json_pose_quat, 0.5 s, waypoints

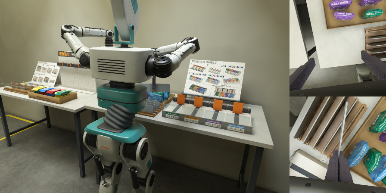R 430 -38 169, 1 0 -100, 91 41 1, 2. L 396 332 291, 0 0 -100, 0 -100 0, 128. Base. Camera -873 -568 531, 87 40 -30, 43 -90 2
{"right": {"position": [0.430, -0.038, 0.169], "rotation": [0.002, 0.542, 0.840, 0.003], "gripper": 0.002}, "left": {"position": [0.396, 0.332, 0.291], "rotation": [0.001, 1.000, 0.001, 0.000], "gripper": 0.128}, "base": [0.000, 0.000, 0.000]}

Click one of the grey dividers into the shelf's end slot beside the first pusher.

{"right": {"position": [0.423, -0.114, 0.173], "rotation": [0.001, 0.271, 0.963, 0.000], "gripper": 0.000}, "left": {"position": [0.396, 0.333, 0.292], "rotation": [0.000, 1.000, 0.001, 0.000]}}
